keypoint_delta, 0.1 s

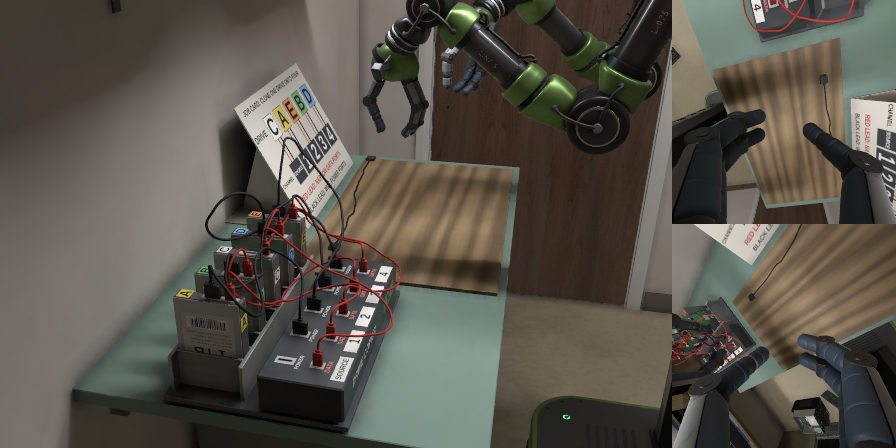R 234 375 1446, -33 92 -20, 70 38 61, 31, tips 0 -25 145, 12 23 146, -12 24 146. L 103 418 1313, 1 100 -6, -84 4 54, 41, tips 0 30 145, 12 -28 146, -12 -28 147. Base. Camera 690, -1 43 90, 100 2 0

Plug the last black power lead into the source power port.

R499500498498499499504502504t500500500i500500500m500500500 L499500498497501504505500499t500500500i500500500m500500500 B500490500
